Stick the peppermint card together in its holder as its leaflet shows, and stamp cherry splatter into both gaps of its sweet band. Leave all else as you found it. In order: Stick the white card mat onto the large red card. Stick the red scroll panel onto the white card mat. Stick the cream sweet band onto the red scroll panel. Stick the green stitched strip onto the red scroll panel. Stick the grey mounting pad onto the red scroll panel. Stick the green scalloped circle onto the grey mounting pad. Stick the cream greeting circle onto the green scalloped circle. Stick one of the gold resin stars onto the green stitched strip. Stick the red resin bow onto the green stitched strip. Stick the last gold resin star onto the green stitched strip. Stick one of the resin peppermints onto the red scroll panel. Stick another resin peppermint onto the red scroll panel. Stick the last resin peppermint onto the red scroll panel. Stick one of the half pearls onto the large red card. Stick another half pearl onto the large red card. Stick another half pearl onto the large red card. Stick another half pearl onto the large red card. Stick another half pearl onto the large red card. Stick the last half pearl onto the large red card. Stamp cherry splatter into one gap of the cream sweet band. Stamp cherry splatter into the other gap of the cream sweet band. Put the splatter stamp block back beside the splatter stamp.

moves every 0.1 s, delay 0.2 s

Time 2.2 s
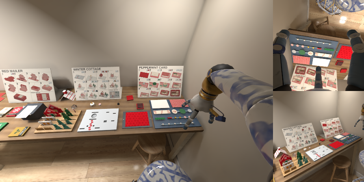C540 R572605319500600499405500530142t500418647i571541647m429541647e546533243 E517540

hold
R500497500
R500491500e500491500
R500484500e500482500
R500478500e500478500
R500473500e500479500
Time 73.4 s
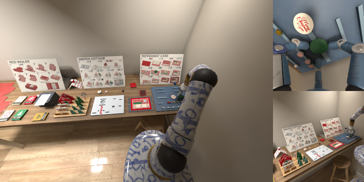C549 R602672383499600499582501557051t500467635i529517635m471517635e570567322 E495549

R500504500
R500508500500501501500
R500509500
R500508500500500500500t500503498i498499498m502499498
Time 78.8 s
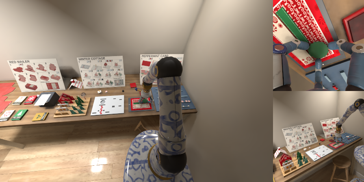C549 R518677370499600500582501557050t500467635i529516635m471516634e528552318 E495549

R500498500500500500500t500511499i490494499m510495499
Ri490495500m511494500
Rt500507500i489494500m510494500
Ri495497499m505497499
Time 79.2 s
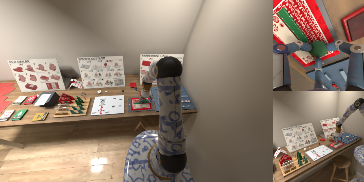C549 R518675370500600500582501557036t500475633i523513633m477513633e528552318 E495549

Ri495497499m504498499
Rt500503500m502499500
Rt500504500
Rt500504497i494497496m506497496
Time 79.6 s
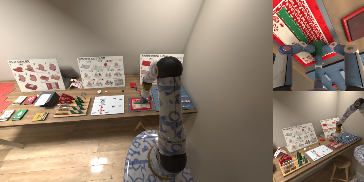C549 R518675370499600500582501557019t500482633i514508633m486508632e528552318 E495549

Rt500502499i499500500m501500500
Ri501501501
R499500500m498501502
Rt500500501
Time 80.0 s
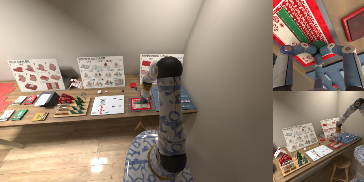C549 R518675370499600500582501557010t500486631i510506631m490506631e528552318 E495549

R500500499
hold
hold
hold
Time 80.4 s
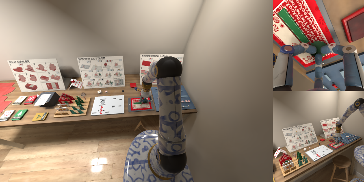C549 R518676370500600500582501557013t500486633i512508632m488507632e528552318 E495549

hold
R500502500
R500504500
R500505500
R500504500
hold
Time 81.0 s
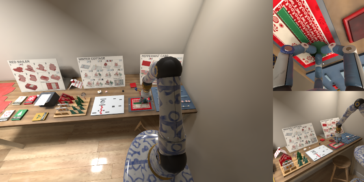C549 R518676370499600500582501557013t500486633i512508632m488507632e528552318 E495549

hold
Ri501500501
R500501499t500499501m499500501
R500496499e504498498
R503489500t500492501i506503501m493503501
R509483502t500488500i510506500m490506500
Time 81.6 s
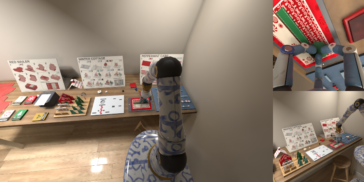C549 R518676370500600500582501557013t500486632i512508632m488507632e528552318 E495549

R521484504t500486500i513507500m488508500
R538489506
R550494509i505503500m495503500
R555498509
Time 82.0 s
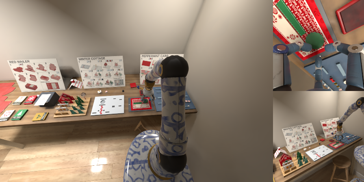C549 R525670371499600500582501557038t500472633i523513633m477513633e531549315 E495549

R556500510
R556500510
R556500509
R555500509
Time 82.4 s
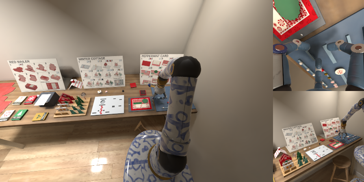C549 R549669376499600499582501557045t500469633i526515633m474515633e542551316 E495549

R554501509
R552503509
R544505508500500499500
R532506506
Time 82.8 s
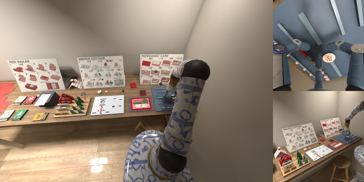C549 R573670380499600499582502557045t500469633i526515633m474515633e554556319 E495549

R519504503
R508502500
R502500500
hold
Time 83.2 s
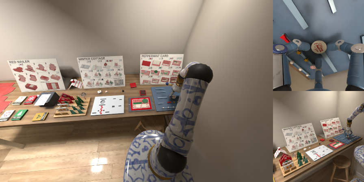C549 R585672382499600499582501557045t500469633i526515633m474515633e561561321 E495549

hold
hold
hold
R499500501
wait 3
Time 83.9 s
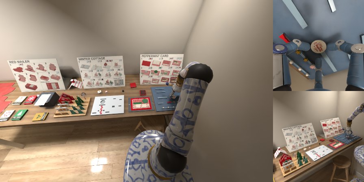C549 R585672382500600499582501557045t500469633i526515633m474515633e561561321 E495549

R500504499
R500508499
R501509500
R501508500t500501500i497498500m503498500
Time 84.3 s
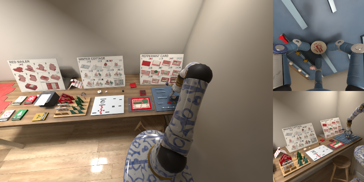C549 R585673382500600499582501557045t500469633i526515633m474515633e561562322 E495549

R500506500t500503500i495497500m504497500
Rt500504500m504497500
Rt500503499i499499499m501499499
Rt500503498i498499498m503499498
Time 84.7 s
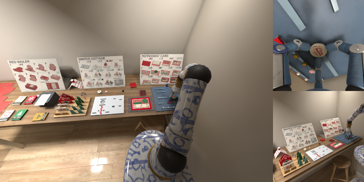C549 R585676382499600499582501557039t500471633i523513633m477513633e562563323 E495549

Rt500502499
R500500500i497499499
Rm503498499
hold
hold
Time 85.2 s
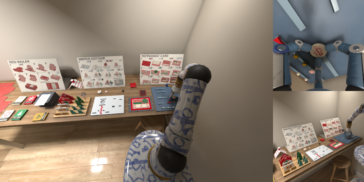C549 R585676382499600499582501557037t500474632i522513632m477513632e562563323 E495549

R499495499
R497490499
R488486498e497490493
R478485496500500501500e492486491
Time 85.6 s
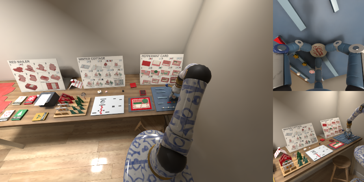C549 R585676382499600499582501557037t500474632i522513632m477513633e561563322 E495549

R464488494e482484492
R453494492e476484494
R447498491e475486494
R447499491
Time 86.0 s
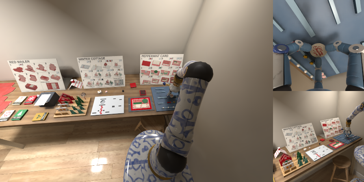C549 R575670380499600500582501557037t500474632i522513632m477513633e557557319 E495549

R447499491
R447499491
R447501490
R447502491
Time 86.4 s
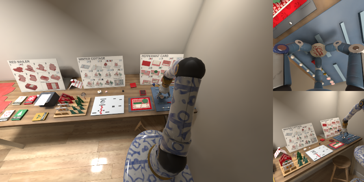C549 R552669376499600500582501557037t500474632i522513632m477513633e546552317 E495549

R450504492
R454506492
R465508494
R477508496
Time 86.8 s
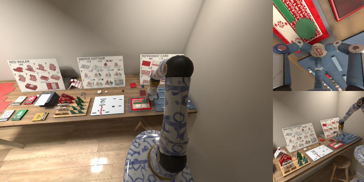C549 R529670372499600500582501557037t500474632i522513632m477513633e534550316 E495549

R489505498
hold
hold
R500500500
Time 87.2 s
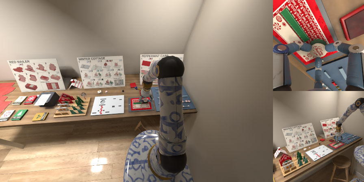C549 R518673370499600499582501557037t500474632i522513632m477513633e529551316 E495549

hold
R500502500
R500505501
R500506501
R500504500
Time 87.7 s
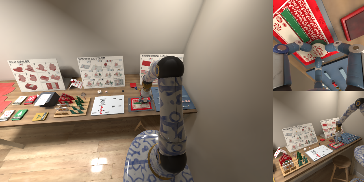C549 R518674370499600499582501557037t500474632i522513632m477513633e529551317 E495549

R500503500
R500502500i499499499m503499499
Rt500501500i499500500m501500500
Rt500499500i501500500m499500500
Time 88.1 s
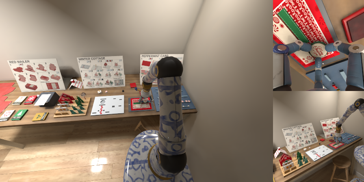C549 R518676370499600499582501557037t500474632i522513632m477513633e528552318 E495549

Rt500498500i501501500m498501500
Rt500497500i502501500
Rt500497500i503502500m498502500
hold
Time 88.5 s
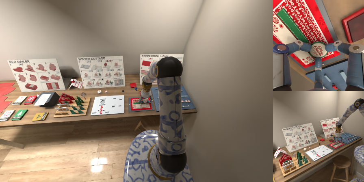C549 R518676370499600499582501557038t500473633i523513632m476513633e528552318 E495549

hold
hold
hold
R500498500
R500496500i498499500m503498500
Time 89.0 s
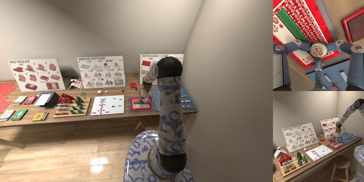C549 R518676370499600499582501557044t500470633i526515633m474515633e528552318 E495549

R500496500t500506500i493496500m507495500
Rt500509500i490494500m511494500
Rt500512500i490494500m510494500
Rt500510500i495497500m505497500
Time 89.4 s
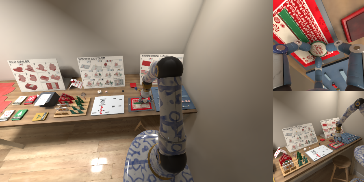C549 R518675371499600499582501557035t500473633i522513633m479512633e528552318 E495549

Ri496497500m504498500
Rt500500498i493496496m508496496
Rt500499500i498499500m502499500
Rt500502499i496498498m504498498
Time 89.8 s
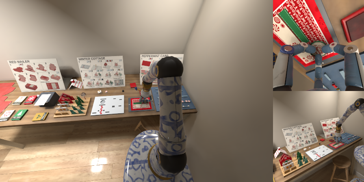C549 R518675371499600499582501557016t500485633i514508633m487508633e528552317 E495549

Rt500509496i491495494m509494493
R500500499t500501500i500500501m499500500
Rt500499502i504502503m495503503
hold
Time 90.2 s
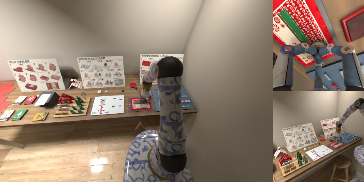C549 R518675370499600499582501557002t500489630i508504629m493503629e528552317 E495549

hold
R499500500
R499502500
R500504500
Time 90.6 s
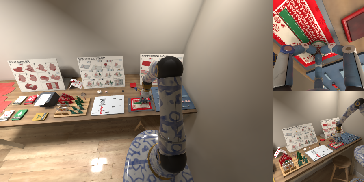C549 R518675370499600499582501557012t500486633i512507633m488507633e528552317 E495549

R500505500
R500504500
hold
Rt500499500
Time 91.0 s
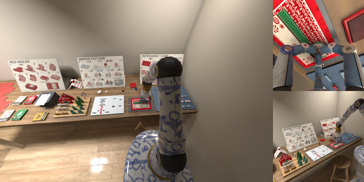C549 R518676370499600500582501557012t500486632i512507632m488507632e528552318 E495549

Ri501501501
Rt500499501
hold
R500498500
R501492500t500496501i503503501m497502501
R505487499500501500500
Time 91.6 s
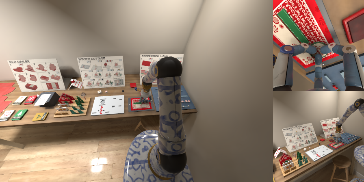C549 R518676370499600500582501557013t500486632i512507632m488507632e528552318 E495549

R512484499500502500500t500498500i502501500
R527488499500503500500
R541492499500504500500
R549496498500504500500
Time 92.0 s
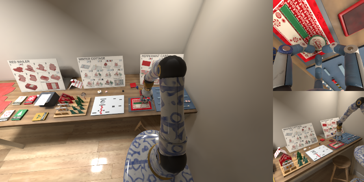C549 R522671370499600500584501555019t500482633i515509633m485509633e530549315 E495549

R552499497500504499500
R553500497499504499500e526501499
R552500498499504500500
R553500498500504500500
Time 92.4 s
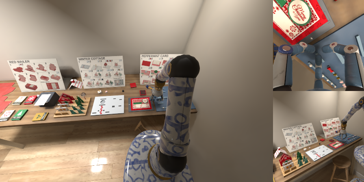C549 R543669369499600500587501550019t500482633i515509633m485509633e539548313 E495549

R553500498500503499500
R553500497500503499500
R552500497500504499500
R549502498500504500500
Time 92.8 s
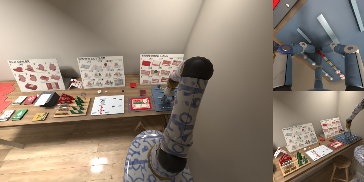C549 R566669368499600499589501545019t500482633i515509633m485509633e550549313 E495549

R544504498500504500500
R535505498500503499500
R524505499500502499500
R512503500
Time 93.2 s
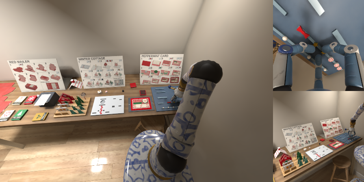C549 R587671367499600499592502540019t500482633i515509633m485509633e560553313 E495549

hold
hold
hold
R500504500
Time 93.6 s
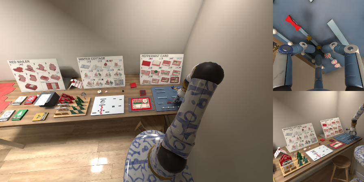C549 R591672367499600499592501539019t500482633i515509633m485509633e563555314 E495549

R500508500501500500500
R500509500
R499508499t500504500i497498500m503498500
R499506500t500506500i495497500m505497500
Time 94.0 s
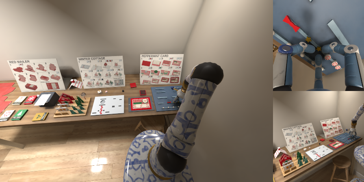C549 R591674367499600500592501539019t500482633i515509633m485509633e563556315 E495549

R500503500
Rt500505500i495497500
Rt500505499i500500499m500500499
Rt500500499i498499498m502499498
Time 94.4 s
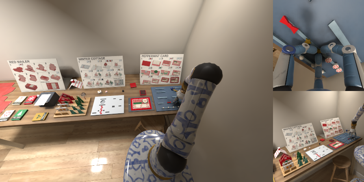C549 R591676367499600500592501539011t500488633i512507634m488507633e564557316 E495549

Rt500502497i495497496m506497496
Ri493496496m507496496
Rm506497497
R500500500
R499495500
R496490500
R486486500t500503498
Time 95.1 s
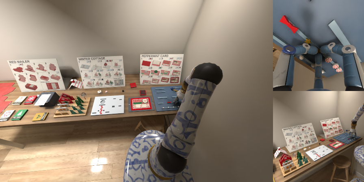C549 R591676367499600500592501539009t500489632i512506633m489506633e564557316 E495549

R474486499
R460489499
R450494500
R445498500
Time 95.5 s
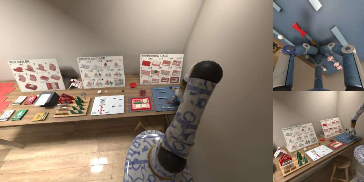C549 R585671367500600500592500539009t500489632i512506633m489506633e559553313 E495549

R444499499
R444499499
R445500499500500501500e479495498
R445500499
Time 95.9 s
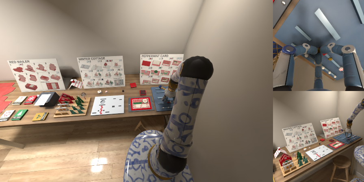C549 R562669367500600500592500539009t500489632i512506633m489506633e547548312 E495549

R445500499
R443500499
R444501499
R447504499
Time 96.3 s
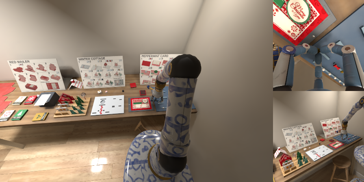C549 R538669366500600500592500539009t500489632i512506633m489506633e537546311 E495549

R451507499
R463509500
R476510500
R489506499
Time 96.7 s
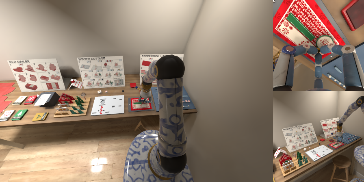C549 R515671366500600500592500538009t500489632i512506633m489506633e525548312 E495549

R497502500
hold
hold
R499502499
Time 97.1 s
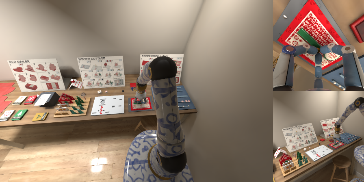C549 R508674366500600500592500538009t500489632i512506633m489506633e521550314 E495549

R499504498
R499505499
R500505500
R500504500
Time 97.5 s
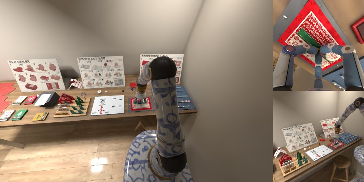C549 R508675365499600500592501538009t500489632i512506633m489506633e521550314 E495549

Rt500502499i495498497m505498497
Rt500501500i498499499m502499499
Rt500499500i501500500m499500500
Rt500498500i501501500m499501500
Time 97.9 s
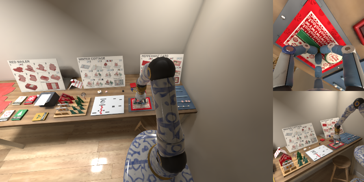C549 R508676365499600500592501539009t500489632i512506633m489506633e521551315 E495549

Rt500497500i502501500m498501500
Rt500497500i502502500
Rm499501500
hold
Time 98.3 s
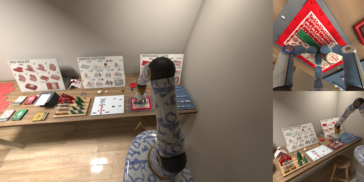C549 R508676365499600500592501539012t500487632i513507633m488507633e521551315 E495549

hold
hold
Ri499500499
hold
R501500499
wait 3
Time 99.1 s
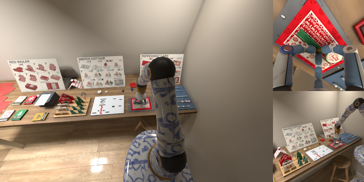C549 R508677365499600500592501539015t500485632i513508632m487508633e521551315 E495549

R499492500500501500500t500498500i502501500m498501499
R498486500500502500500
R499489500m498501500
hold
hold
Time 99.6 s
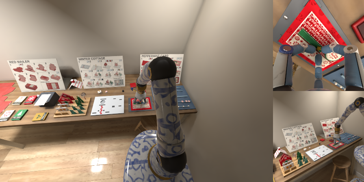C549 R507674365499600500593501537017t500483632i514509632m486508632e521549314 E495549

hold
R500504500500499500500
R500508500500498500500
R500509500
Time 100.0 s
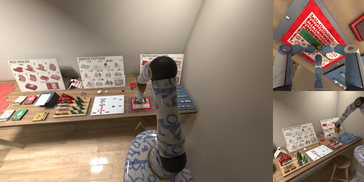C549 R507673365499600500593501537019t500483632i515509632m485509632e521549313 E495549

R500508500t500503500i498499500m502499500
R500505500t500505500i496497500m504498500
R500503500
Rt500504500i496497500m504498500
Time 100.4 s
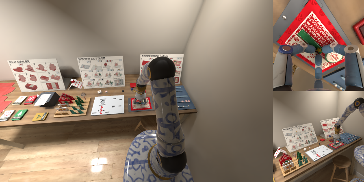C549 R507676365499600500592501539018t500483632i515509632m485509633e521551315 E495549

Rt500504500i496498500m504497500
Rt500504500i500501500m500500499
Rt500501499i497499498m503499498
Rt500502498i495497496m505497496
